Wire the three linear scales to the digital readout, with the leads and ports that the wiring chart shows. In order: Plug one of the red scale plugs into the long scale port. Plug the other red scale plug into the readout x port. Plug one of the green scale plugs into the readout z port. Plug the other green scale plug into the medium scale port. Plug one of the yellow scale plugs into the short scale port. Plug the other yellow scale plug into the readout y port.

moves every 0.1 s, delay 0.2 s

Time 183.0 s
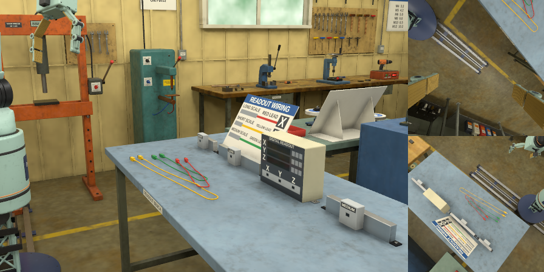C514 R373517599501593464587481454176e277399687

hold
B500499502
B500495506
B500490512
B500485518
B500480524
B500475530
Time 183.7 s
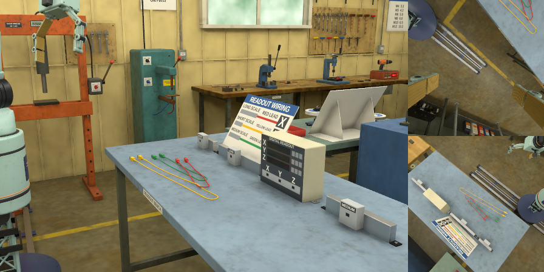C514 R376517599502593464587481455176e278399686

B499470536
B498465542
B497459547
B495454552
B492449556
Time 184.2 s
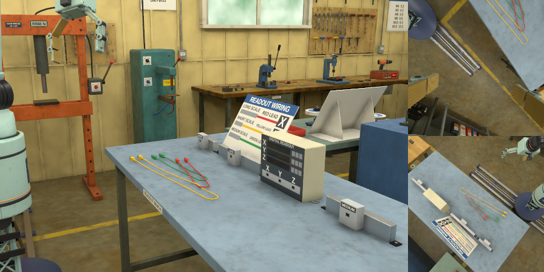C514 R393517601506593464592481467176e285399676

B490445560
B487441564
B483438567
B478435570
B474433573
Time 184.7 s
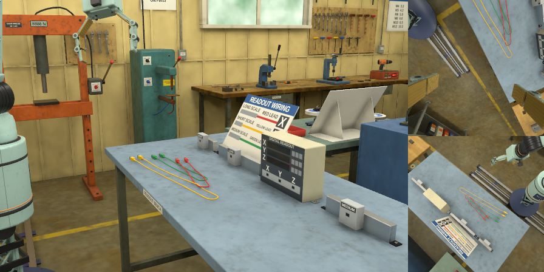C514 R419517606513593466597481487176e297399658

B470432575
B466432576
B461432577
B457434578
B454437577
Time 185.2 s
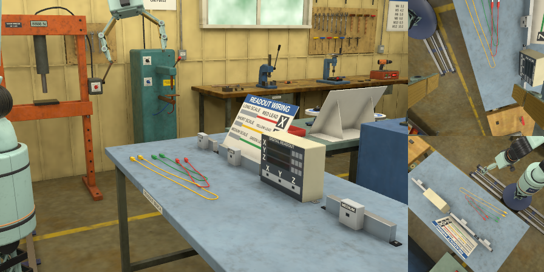C514 R443517612522593470597481513176e313399631

B451440577
B448444576
B447448575
B447453572
B447458570
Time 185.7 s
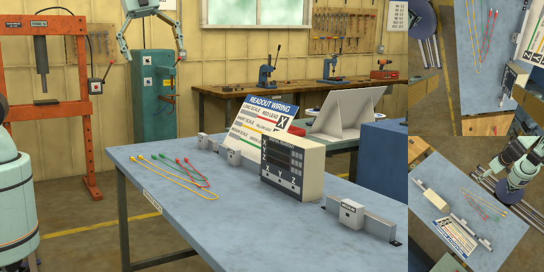C514 R458517617529593477590481538176e328399601

B449464566
B451469563
B453474558
B456477555
B460481550
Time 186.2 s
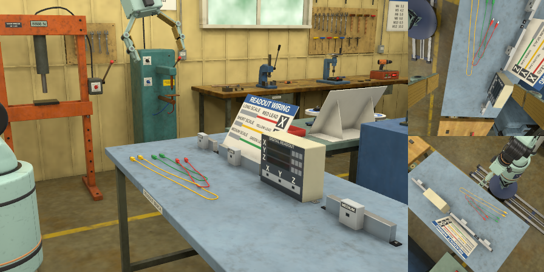C514 R460517623534593485579481559176e339399575

B464485545
B469488540
B473491534
B478494528
B483495522
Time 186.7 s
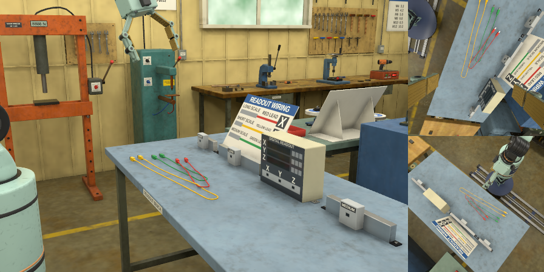C514 R457517625536593490569481570176e345399558

B488496516
B492498510
hold
hold
hold
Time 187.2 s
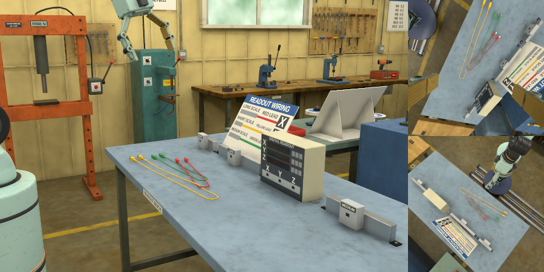C514 R454517627536593493563481575176e347399551

hold
R501501501501500500460
R503508508503500497460
R506517516507500494460
R509528528513500491460
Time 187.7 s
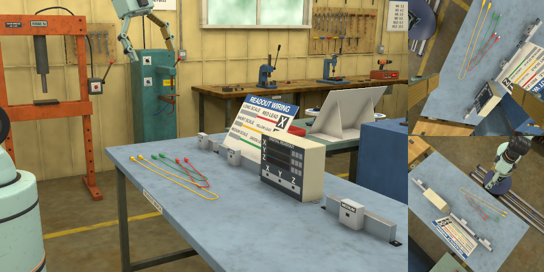C514 R454517627536593494563480575168e347399551

R512534536518500489460
R512541541522500491460
R510545543524500494460
R509548540524500499460
R506548538522499502460
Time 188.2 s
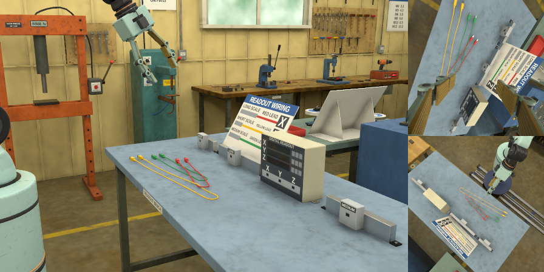C514 R460534643549586516560454565101e350399555

R505543531519499504460
R502536525515500505460
R502532521513500505470
R502535522513500506500
R502544526515500509500
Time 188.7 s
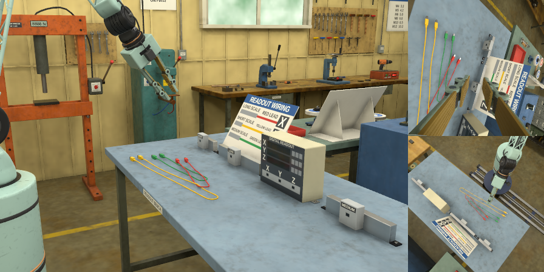C514 R463555659545579541564439547028e364403566

R502550527517500512500
R502555524516501514500
R501556518515502515500
R499558511511502514500
R500563505506501513500
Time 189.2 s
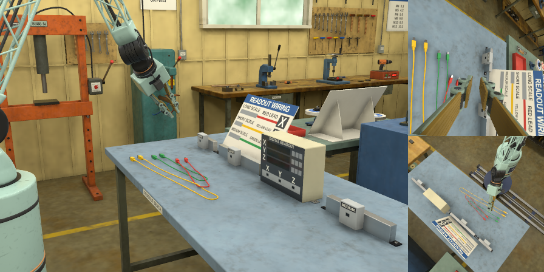C514 R465578672532574558576443531020e387413582

R499559501502500510500
R499552499499500507500
R499538499498500505500
R499525500498500503500
R500513500
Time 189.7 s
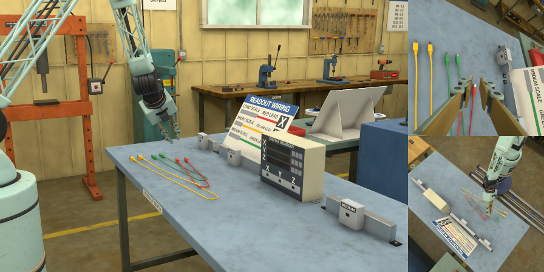C514 R465606674520575562586455526020e413430596

hold
R500501500499500500500
hold
hold
R500507500
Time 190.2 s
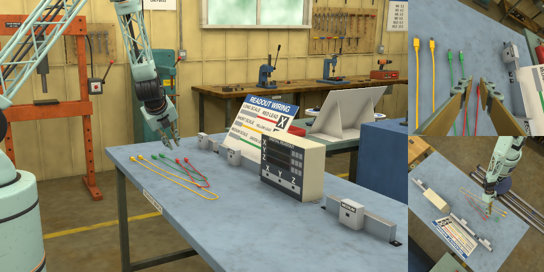C514 R465612674519577561587457526020e418435599

R500516500
R501523501
R501525500
R501522500
R500519500
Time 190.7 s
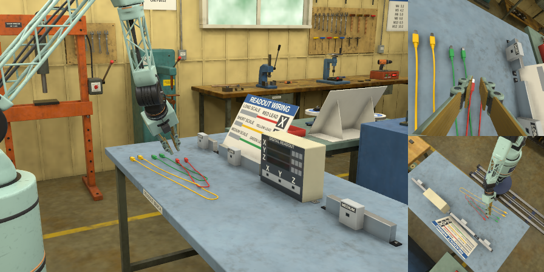C514 R465618674519577561587458527020e421439602

R500515500
R500512499499500501500
R502507500
R505501501
R507501503
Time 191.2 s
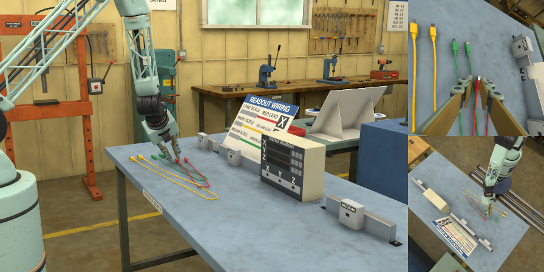C514 R465626674518577561587458527020e428446606

R508503503500500500496
R506503502
hold
R502502501499500503500
R503501501497500508500
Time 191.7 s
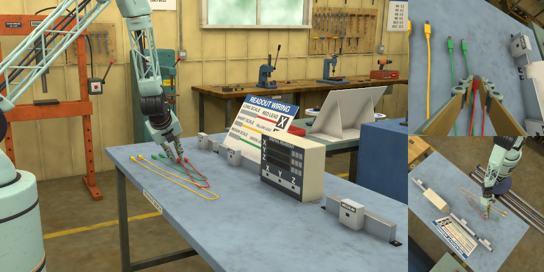C514 R468626675518577561587458527017e429447606

R504501502496500512500
R504501501496501512500
R504500501497501511500
R504499501497500511500
R505500501497500512500
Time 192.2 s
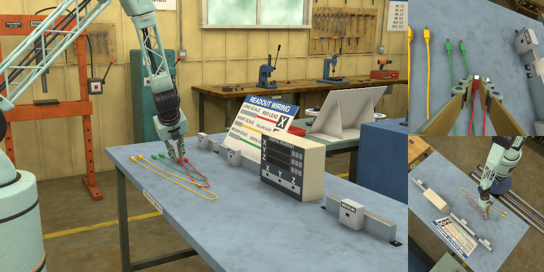C514 R469627675506582556592474528017e430447604

R505501500497500512500
R505502498497500513500
R505502498497500512500
R504502496497500508500
R501503496
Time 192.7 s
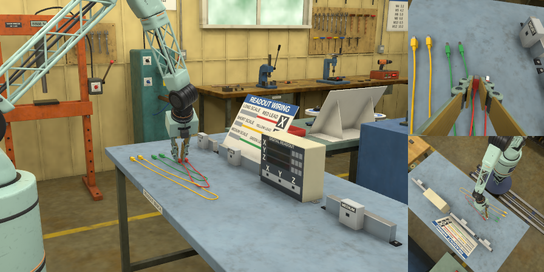C514 R471627676490585552595493529017e435450602

R500502497
hold
R500501499
hold
R500501499500500500484
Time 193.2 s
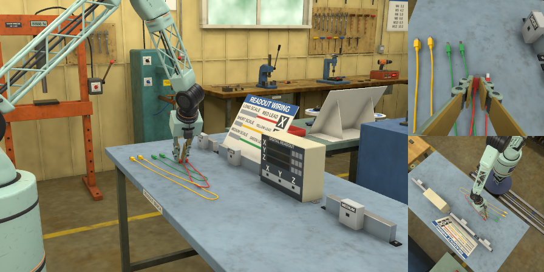C514 R472628674484585550596501529016e438452602

hold
hold
R500501500
hold
hold
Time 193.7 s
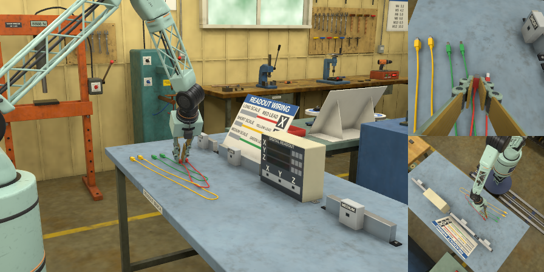C514 R472628674484585550596501529015e438452602

R502490499501501498500
R504479498502503497500
R507472495503510498500
R511475494504518499500
R513480492505523499500
R514483491504525498500
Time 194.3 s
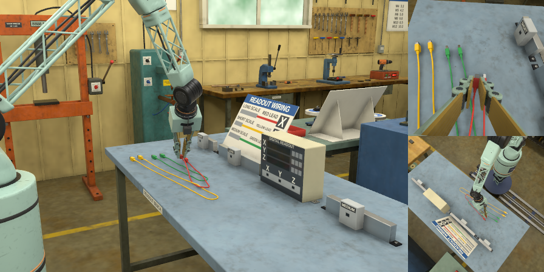C514 R474621673489584553597498523015e434447598

R515488491502525498500
R516490490500524499500
R517492489499524499500
R518493490499523499500
R518495490499523499500
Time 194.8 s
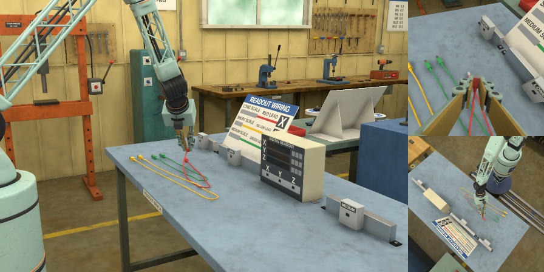C514 R482613669514581557598497481014e426438593

R519496490498523500500
R519497490498523501500
R519499491498522502500
R520501492499521502500
R521502492499521503500
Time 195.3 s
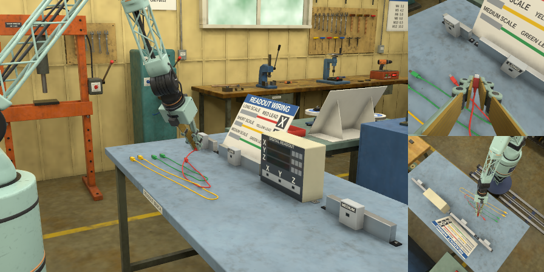C514 R491610663533582547583498445014e421435595

R522503493500521503500
R523505493501521504500
R526509495501518503500
R531516497501512502500
R528518500500506501500
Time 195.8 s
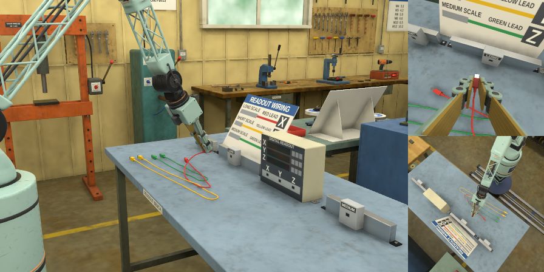C514 R501612659542584533558504418014e421436599

R520515502
R512508504
R510504505
R508501503
R505499502
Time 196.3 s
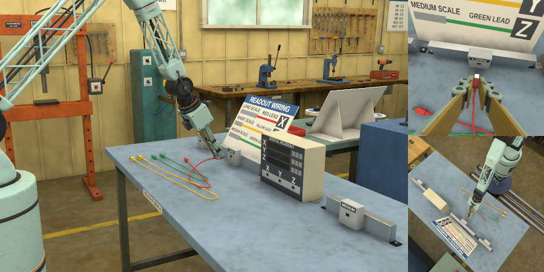C514 R513619659543585529548505412014e428444602

R503500502501500499500
hold
R501500500
hold
hold
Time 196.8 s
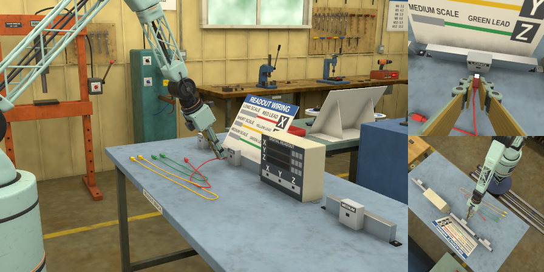C514 R515619660544585529548506412014e429445602

hold
R501500501
R503500502
R505500503
R505500503500501500500
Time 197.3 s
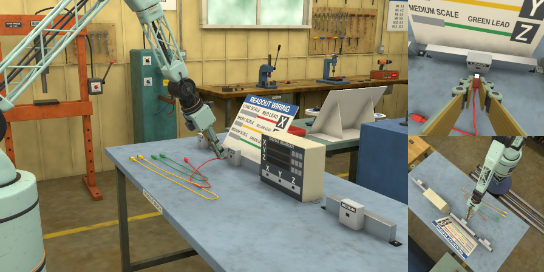C514 R515619660544585530548506412014e429445602

R505500503
R505500503
R506500503
R506500503500500500500
R506500503
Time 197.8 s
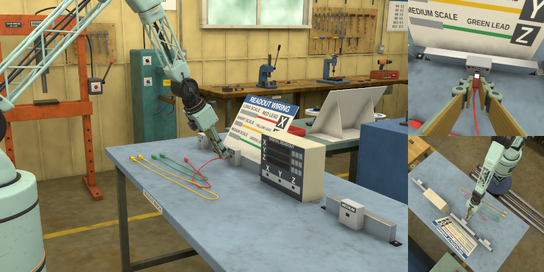C514 R518619662544585529547505412014e430446603

R505500502
R505500502
R506500503
R507500504
hold
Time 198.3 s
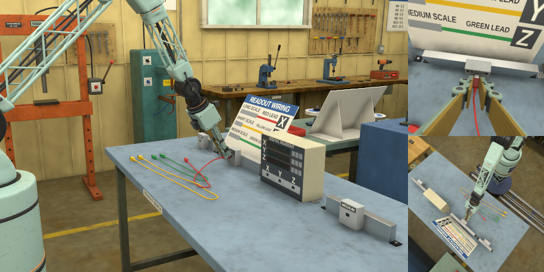C514 R521619663544585529547505412014e431447603

hold
hold
R501500501
R500500501500500499510
R500500500500500499509
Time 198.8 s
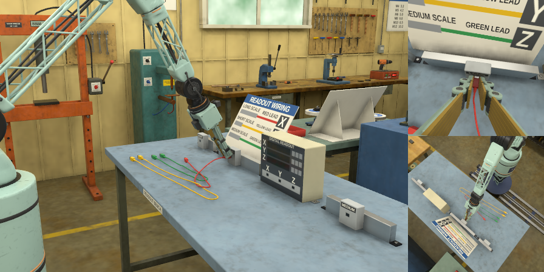C514 R521619663544585529547505412014e432448603

hold
hold
hold
hold
R499500500499501500500
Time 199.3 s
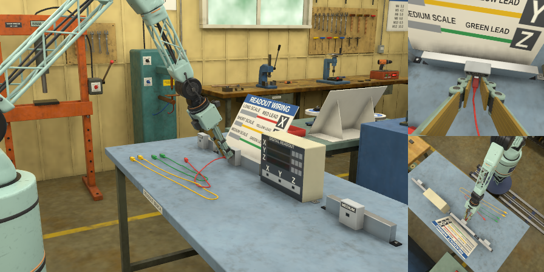C514 R521619663544585529547505412024e432448604

hold
hold
hold
R500500500500500500476
R501499501
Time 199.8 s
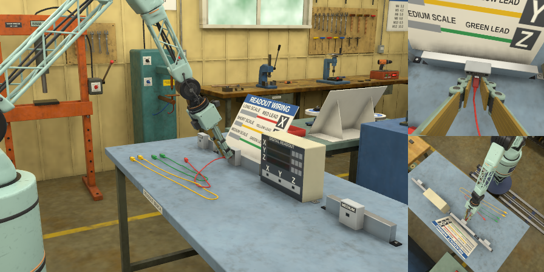C514 R521619663545585528546504412024e431448604

R503499502
R504500503
R506501503501499499500
R508500504
R509500505501500499500
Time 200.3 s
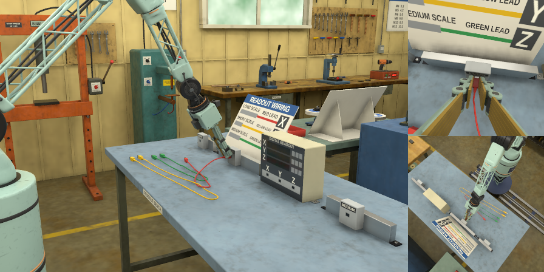C514 R521619664544586527546504412014e431448604

hold
R507501504
R506501504
R505500503
R504500503
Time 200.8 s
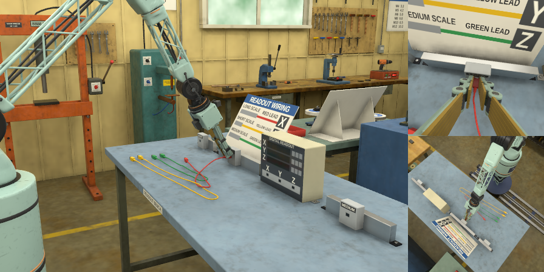C514 R522619664544585528547505412014e432448604

hold
hold
R501500500
R497500498
R493500496
R489500494
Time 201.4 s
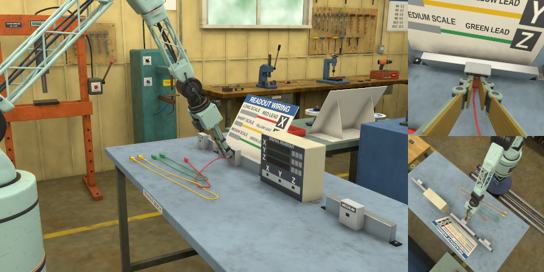C514 R522619664544585528547505412014e432448604

R487500493
R489500494
R490500495
R490500495
hold
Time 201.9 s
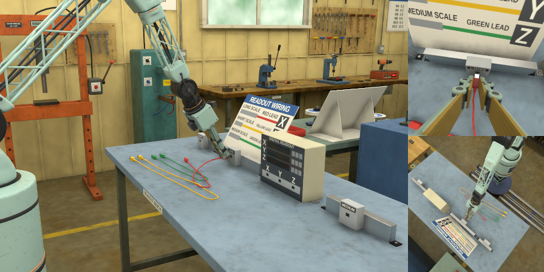C514 R518619662545584529547505412014e430446603

hold
R500500500
hold
hold
R502500501
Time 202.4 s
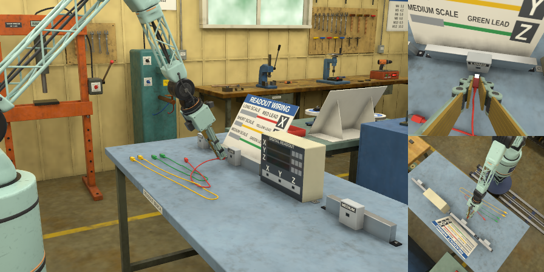C514 R515619660545585528547505412014e429445603

R504499502
R506499502500499500500
R506499502
R506500502
R505500503
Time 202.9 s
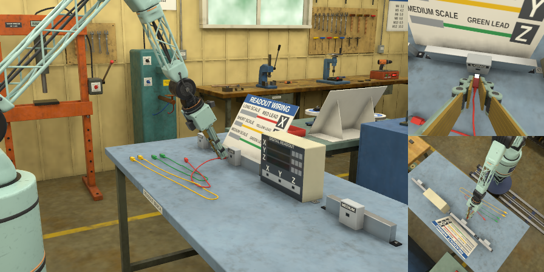C514 R516619661545585528547505412014e429445603

R505500503
R506499503
R506499503
R505500503
R505500503
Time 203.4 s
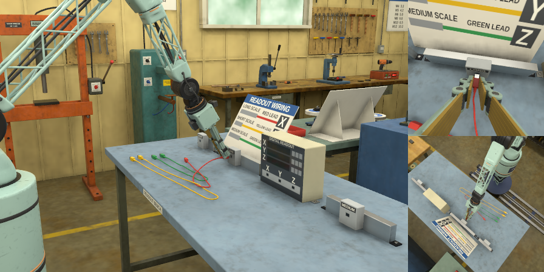C514 R519619662545585529548505412014e431447603

R506500503
R506500503
hold
hold
R502500501
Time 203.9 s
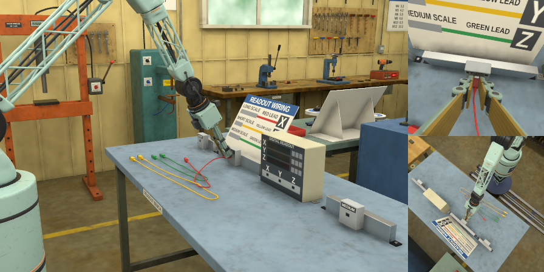C514 R521619663543586528548505412014e431447603

R501499500500500499510
R500499500500500500509
hold
hold
hold
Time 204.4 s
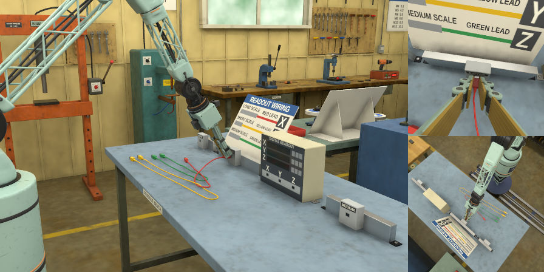C514 R521619663544585528548505412015e431447603

hold
R499501500499501500500
hold
hold
R500500499
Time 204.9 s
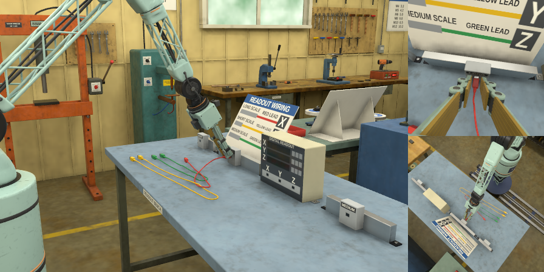C514 R521619663544585529547505412024e431447603

hold
hold
R500500500500500499476
R502500500501501498500
R503500501502501497500
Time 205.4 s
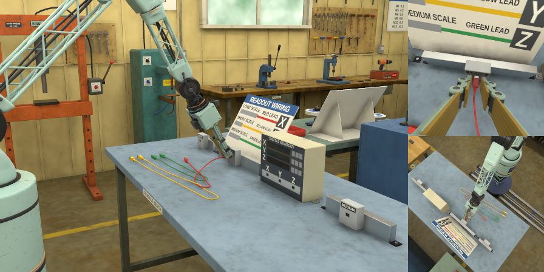C514 R521619663545585528547504412024e431447604

R504502502
R505502503
R507501504
R507500504
R507501504
